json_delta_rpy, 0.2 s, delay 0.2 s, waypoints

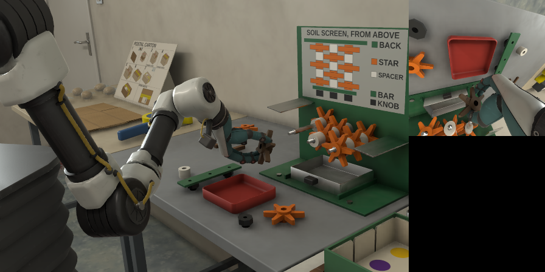R 518 -399 115, 52 -79 -32, 32 53 -78, 40, tips 15 19 124, 23 74 125, 7 74 125, -10 42 56, -22 42 51. Base. Camera -494 -660 480, 89 35 -30, 34 -94 -8

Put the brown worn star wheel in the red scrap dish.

{"arm": {"position": {"x": -13.6, "y": 18.0, "z": -8.5}, "rotation": {"roll": 28.0, "pitch": -1.1, "yaw": -17.8}, "grip": 0.28, "thumb": {"thumb_x": 1.0, "thumb_y": 21.1, "thumb_z": -4.9}, "index": {"index_x": -0.1, "index_y": -10.4, "index_z": -1.9}, "middle": {"middle_x": -1.1, "middle_y": -10.5, "middle_z": -2.9}, "ring": {"ring_x": 0.5, "ring_y": -1.3, "ring_z": 1.1}, "little": {"little_x": 0.4, "little_y": 0.1, "little_z": 0.1}}, "base": {"forward": 0.0, "left": 0.2, "turn_left": 0.0}}
